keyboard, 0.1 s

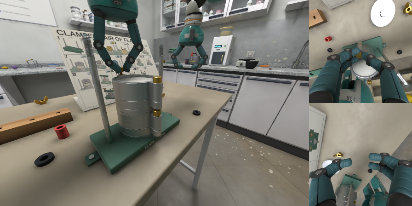R 137 48 457, -1 100 1, 96 2 -27, 35, tips 0 -27 130, 12 25 130, -12 25 130. L -77 19 257, 0 100 -1, 90 1 43, 4, tips 0 11 145, 12 -10 146, -12 -11 146. Base. Head -32 24. Camera 175, 0 41 91, 100 0 0

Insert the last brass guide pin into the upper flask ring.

L> f1 x4 middle 0 1 -1
